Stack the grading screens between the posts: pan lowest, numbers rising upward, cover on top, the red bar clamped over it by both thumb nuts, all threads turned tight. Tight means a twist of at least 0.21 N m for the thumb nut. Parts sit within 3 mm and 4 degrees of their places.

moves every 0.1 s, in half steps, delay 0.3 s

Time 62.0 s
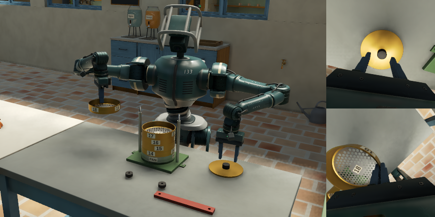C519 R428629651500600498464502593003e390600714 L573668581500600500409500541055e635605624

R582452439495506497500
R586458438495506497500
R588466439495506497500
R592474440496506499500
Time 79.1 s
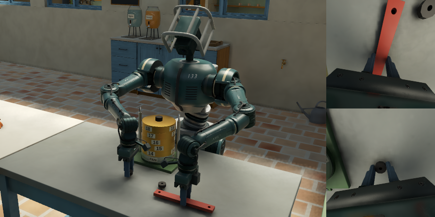C519 R468678562500600500474500404031e440612631 L523677516500600500545500589030e582610563

R464414552500462500500 L479400557e510454501
R464416554502462499500 L476402561e504452503
R464418559503462501500 L477404563503502501500e500450504
R459422563503462501500 L476406564
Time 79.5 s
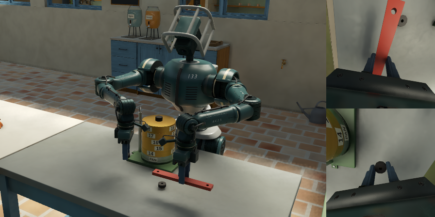C519 R463658570500600499500499400031e429602639 L521655525500600499546501589030e587599563

R457428567500460500500 L475406566
R453434572500460500500 L473410572
R450444575503462501500e460476568 L473418579
R448452579503462501500e461482574 L471424584502502499500
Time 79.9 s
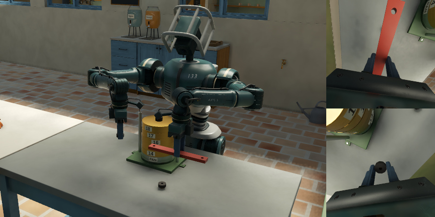C519 R456641582500600499527500404031e420595650 L516635538500600500546500589030e586590564

R445466583502462499500e461490583 L467432589
R441474587500462500500e462502589 L465440594501502502500e474452514
R441484587500462500500e468510591 L465454602e476446518
R442494586503462501500e473514592 L464464604e469452519
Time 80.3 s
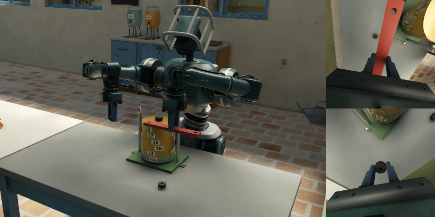C519 R447631596500600499550500414031e413592661 L511620553500600500547500588030e583584565

R448506579503466501500 L463478607502502499500e460466518
R454512566503470501500 L462488605e456476515
R469516544500480500500 L468498595e458482514
R485514522500488500500 L474506581e463488511
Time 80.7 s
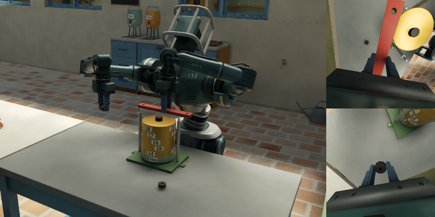C519 R433627616500600499574500433031e406594685 L504610576500600499547501588030e575572570

R495510507 L481512554e474496507
L490514528e488500502
R500500500500500500500 L497510511
hold
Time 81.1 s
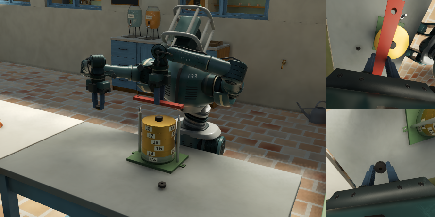C519 R428630624500600499582500443031e405596692 L498610593500600499548500588030e569570572

hold
hold
R500500500
L501500502
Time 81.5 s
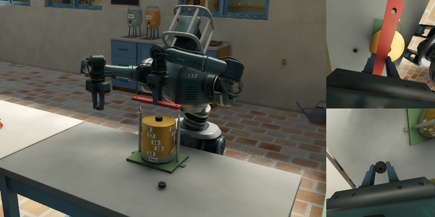C519 R428630625500600500583500444031e405596693 L497612597500600500548500588030e567570572

L507508508
L511518517
L515524524
L515526524
L511526517
L505522509
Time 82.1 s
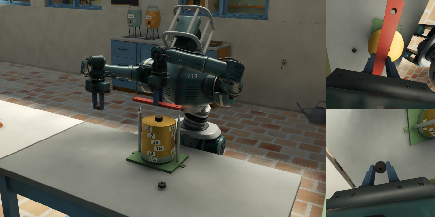C519 R428630625500600500583500444031e405596693 L498614599500600500548500588030e568570572

L501516502
L500512500
L500510500
L500510500
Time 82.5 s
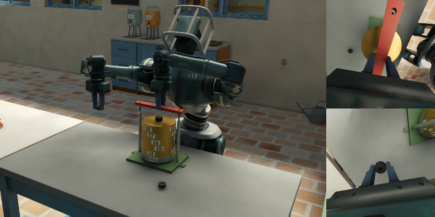C519 R428630625500600500583500444031e405596693 L500619602500600500548500588030e568572571

hold
hold
hold
L501508502500502500500
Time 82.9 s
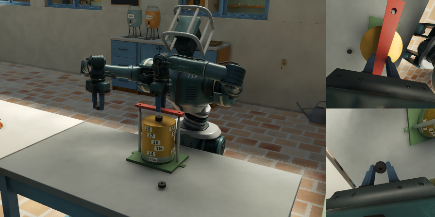C519 R428630625500600500583500444031e405596693 L500622602500600500548500588030e568574570

L501520502
L501526502
L500522500
L500518500e500502500
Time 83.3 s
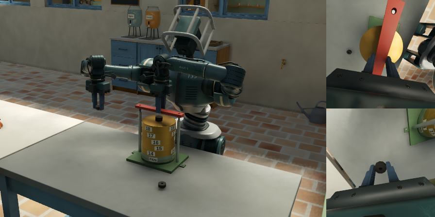C519 R428630625500600500583500444031e405596693 L500623603500600500549500587030e568574570

L500514500
hold
hold
hold
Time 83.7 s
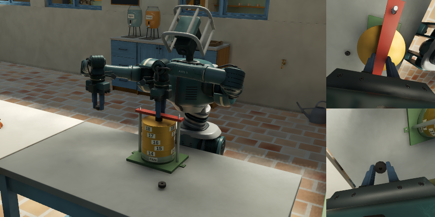C519 R428630625500600500583500444031e405596693 L500628602500600500549500587030e568576569

L500504500500500500516
L500504500500500500520
hold
L501500502
hold
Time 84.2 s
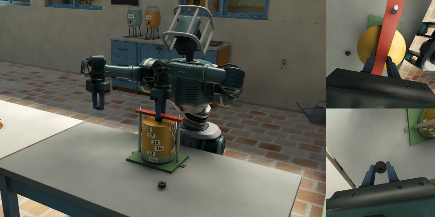C519 R428630625500600500583500444031e405596693 L500628602500600500549500587042e568576569

hold
hold
L500484500
L501466497
L502448495500494500500
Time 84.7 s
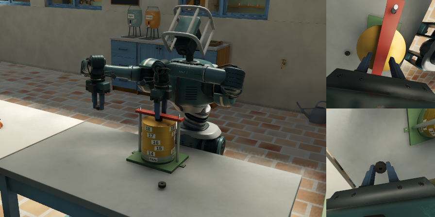C519 R428630625500600500583500444031e405596693 L501628603500600500549500587050e568576569

L501440486502484499505
L502448458500472500500
L504470429500464500500
L506500408500456500500e528504494
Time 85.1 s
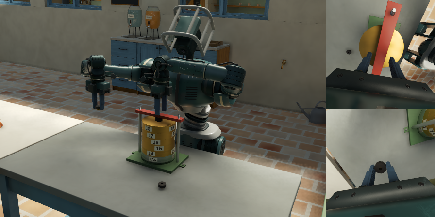C519 R428630625500600500583500444031e405596693 L501622602500600500548500588050e569574570

L509526399499452498500e526514490
L506548403499452498500e523522487
L505562409500452500500
L504570416500452500500
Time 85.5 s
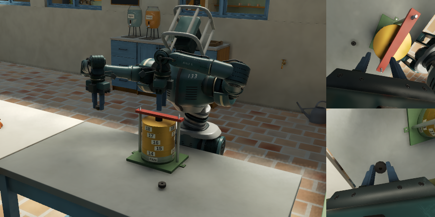C519 R428630625500600500583500444031e405596693 L501616589500600500525500597055e573572570

L505576422500450500500
L504582429498450501500
L504586432498452501500e501536490
L503588435498452501500e498534492
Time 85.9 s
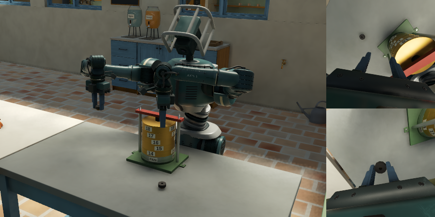C519 R428630625500600500583500444031e405596693 L502629568501600501485499599055e577580566

L503590439500452500500
L503592443500452500500
L503594448498452501500
L503588460498456501500
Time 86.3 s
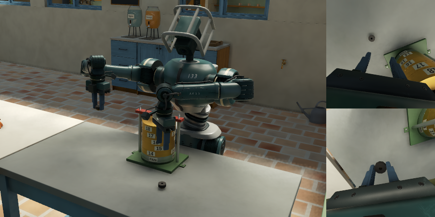C519 R428630625500600500583500444031e405596693 L503645556500600500455500590055e577586565

L502578471500462500500e487532498
L500556484500474500500
L499536494498484501500
L500518500
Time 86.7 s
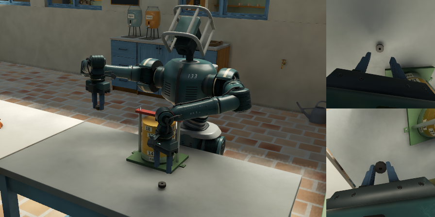C519 R428630625500600500583500444031e405596693 L503664545500600500428500569055e575596563

hold
hold
L498508505
L499518510
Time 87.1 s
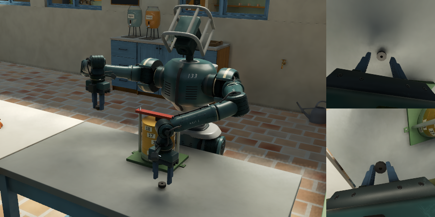C519 R428630625500600500583500444031e405596693 L503673543500600500419500559055e574599563

L499528510
L500532504
L500526500
L500516500
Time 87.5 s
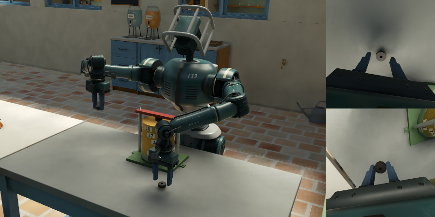C519 R428630625500600500583500444031e405596693 L503676544500600500419500559055e573601563

hold
hold
L500500500500500500460
L500500500500500500460
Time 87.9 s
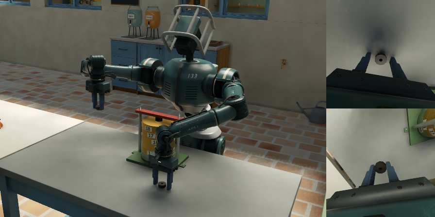C519 R428630625500600500583500444031e405596693 L503680545500600500419500559055e573603563

L500500500500500500460
L500500500500500500460
L500500500500500500467
hold
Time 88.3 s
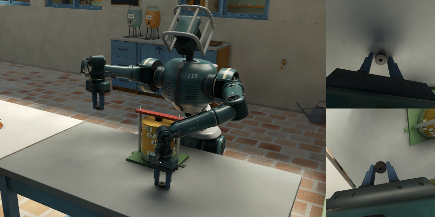C519 R428630625500600500583500444031e405596693 L503680545500600500419500559037e573603563

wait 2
R512490498500492500500 L500482500500498500500
R529478495500484500500 L500460500500494500500
R551462493500476500500 L502432504500480500500
R568450490500468500500e510456460 L503412510502464499500e514452504
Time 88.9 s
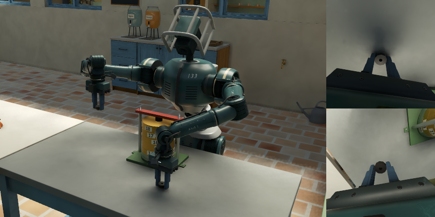C519 R428630625500600500583500444031e405596692 L503680545500600500419500559031e573603563

R580442488501462502500e518434458 L505396518502454499500e518440504
R587440489500458500500e524432453 L509390525500452500500e520438507
R590444489502458499500e528434451 L511390528500450500500e524440510
R592448488502458499500e532440446 L512390530502450499500e520442512
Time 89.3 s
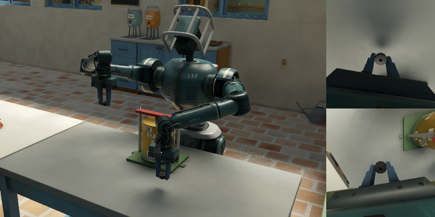C519 R437623623500600500591500458031e406591687 L503667545500600500412500547031e575597563

R595462486500458500500e535454440 L514392533502450499500e519444514
R600480486500460500500e536470437 L516394537502450499500e523444517
R590502489500464500500e534480441 L520396544503450501500
R573518492499470498500 L522400552503450501500
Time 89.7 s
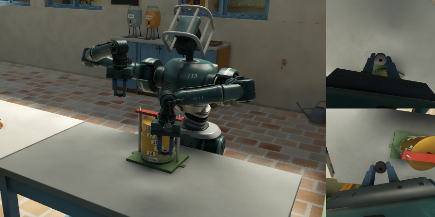C519 R458610620500600500600500491031e413575673 L506642552500600500400500509031e581581566

R545526494501478497500 L527412565502450499500
R519524497501486497500 L531424577502450499500
R504514500500494500500 L536444587502450499500
L540462594502450499500e540462528
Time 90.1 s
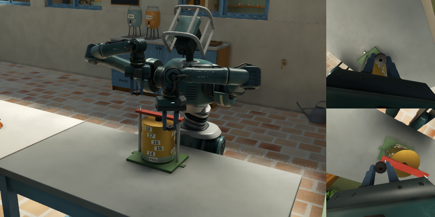C519 R476611618500600500599500516031e419573662 L510620561500600500404500472031e586570570

L537484589502456499500e537468525
R500500500 L532502576502462499500
L521514550502474499500
L513518527502484499500
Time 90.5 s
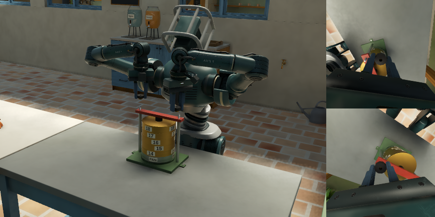C519 R477613618500600500598500520031e419574662 L517610577500600500417500444031e592564574

L504512511
hold
L500502500500500500500
hold
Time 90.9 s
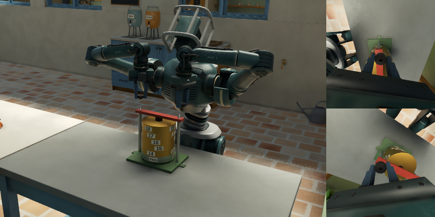C519 R477613618500600500598500520031e419574662 L523612589500600500431500428031e597561577

R499502498500498500500 L498502501500498500500
R499508494500492500500 L495506503500490500500
R499516487500484500500 L492512507500480500500
R499520482500480500500 L490518510500470500500
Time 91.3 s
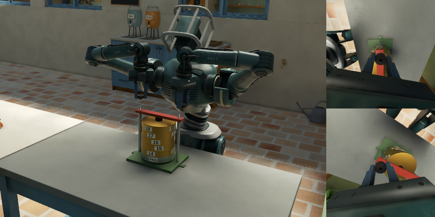C519 R477613618500600500598500520031e419574662 L523613589500600500431500427031e597562577

R499522482500480500500 L488522511500466500500
R500522488500488500500 L490522510500474500500
R500518496 L494520506500486500500
R500514500500498500500 L496518502
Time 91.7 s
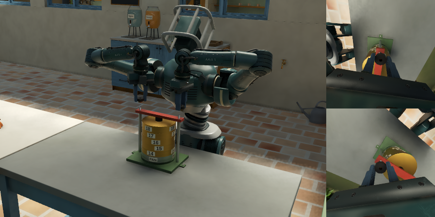C519 R477617615500600500595500531031e419576660 L521616591501600500444500417031e596561577

R500512500 L500516500
R500512500 L500514500
R500510500 L500512500
hold
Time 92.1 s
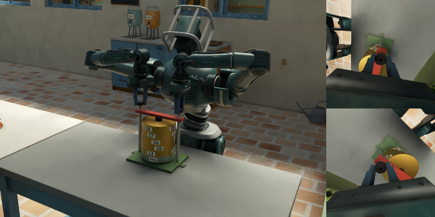C519 R477620614500600500594500535031e419579659 L520620592501600500452500412031e594561577

hold
hold
R500506500 L500506500
R500512500e499498503 L500512500
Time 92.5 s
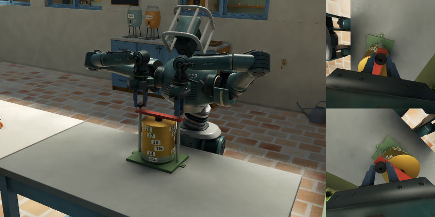C519 R477622614500600500594500535031e418580658 L520622592501600500452500412031e593562576

R500514500 L500514500
R500510500 L500510500
L498506501501498502500
Le499496503
hold
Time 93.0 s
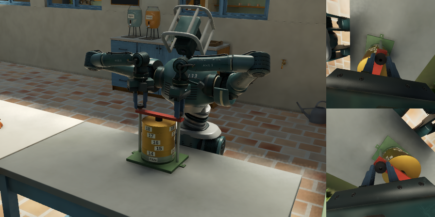C519 R477624614500600500594500535031e418580659 L520624592501600500452500412031e593562576

R499506498
R499506498498508501500
R499506498498546501500
R499506498498590501500 L498506501502508499500
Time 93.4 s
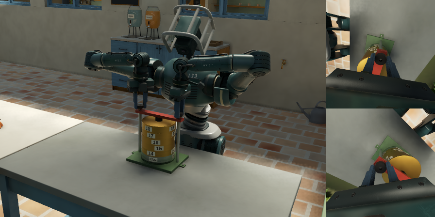C519 R477624614500600500594500535031e418580659 L520624592500600500453500412031e594562576

R499506498498612501500e503478510 L498506501500546500500
R499504498498618501500 L498506501501590502500
R500504500497618499500e507472512 L498506501501612502500
R500504500497618499500 L500504500500618500500
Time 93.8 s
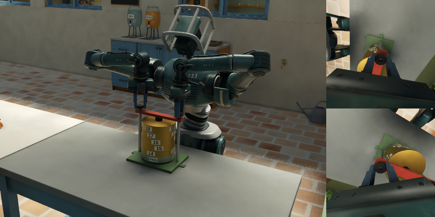C519 R477624614500600500600500504031e418579659 L520624592501600500451500413031e593562576

R500504500499618498500e508472511 L500504500500618500500e496526484
R502504499499618498500 L499504498499618503500
R502504499499618498500 L499504498499618503500
R502504499499618498500e511472512 L499504498499618503500e496526489
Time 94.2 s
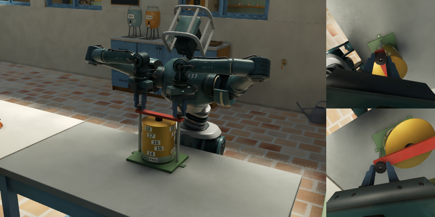C519 R477624614500600500562500422031e420572662 L520624592501600500403501476031e593569572

R502504499497616499500 L497504499499616503500
R502504499497616499500 L497504499499616503500
R501504497497618499500e514470513 L497504499501618502500
R501504497497618499500 L498504501501618502500
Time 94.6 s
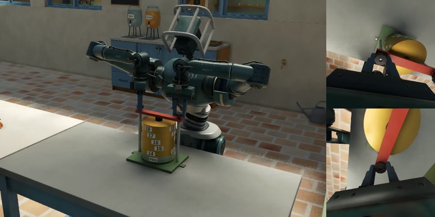C519 R477624614500600500493500400031e421567664 L520624592501600500412501547031e592573570

R501504497498618501500e518466513 L498504501499618503500e495522491
R501504497498618501500 L498504501501618502500
R501502497498618501500e521466514 L498504501501618502500
R501502497498616501500 L498504501501618502500
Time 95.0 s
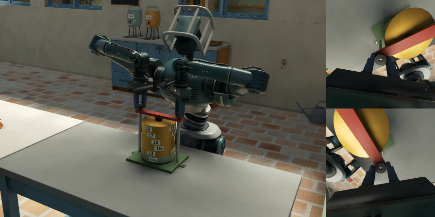C519 R477624614500600500422500438031e424561667 L520624592501600500476500597031e591578568

R501502497496616502500e527462515 L498504501501618502500e494522494
R499502498496618502500 L499504503501618502500
R499502498498618501500e533460514 L501504502501618502500
R499502498498618501500e525472509 L501504502501618502500e498510496
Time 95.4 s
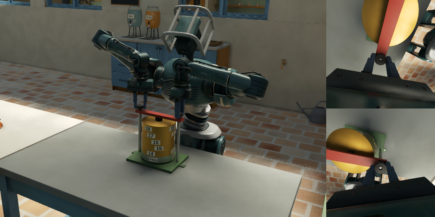C519 R477624614500600501401500516031e428555669 L520624591501600500556500583031e590583566

R499502498498618501500 L501504502499620503500e503500501
R499502498498616501500e509492504 L501504502499620503500
R500502500498616501500 L501502502499618503500e503498501
R500502500498608501500 L501502502500618500500
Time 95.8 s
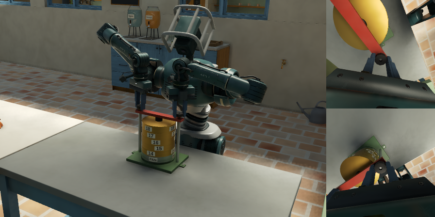C519 R477624614500600500456500590031e435547672 L520624591500600500600500504031e589586565

R500502500498570501500 L504502503500618500500e501508497
R500502500498528501500 L503502501501610502500e505498502
L503502501500570500500
L503502501500528500500
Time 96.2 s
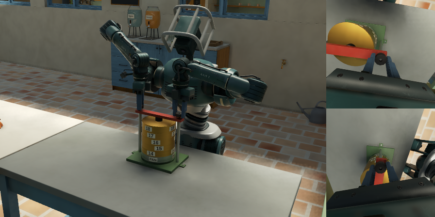C519 R477624614500600501525499597031e438544673 L520624591500600500576500435031e589586565

hold
hold
R500502500498500501510 L503502501500500500510
hold
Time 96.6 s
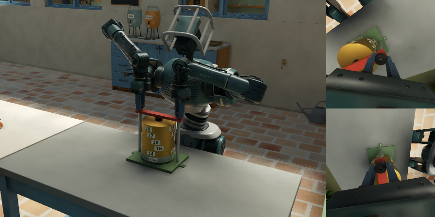C519 R477624614500600500537500593031e439543673 L520624591500600500534500406031e589586565

hold
R498498501500498500500
L500500500500492500500
R500500500 L500500500502454499500e505486504
